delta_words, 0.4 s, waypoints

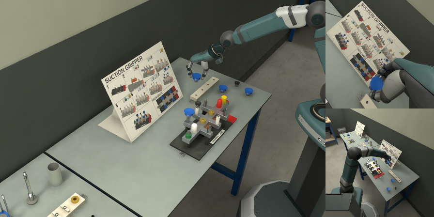R 200 912 1409, -2 100 0, -91 -2 40, 34, tips 15 21 124, 24 69 126, 6 70 125. Base. Camera 1906, 3 62 78, 100 -5 0

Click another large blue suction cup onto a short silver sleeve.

R right 31 up 3 near 84 ccw 7 close 14t502521495i498490497m500491497 B500500500
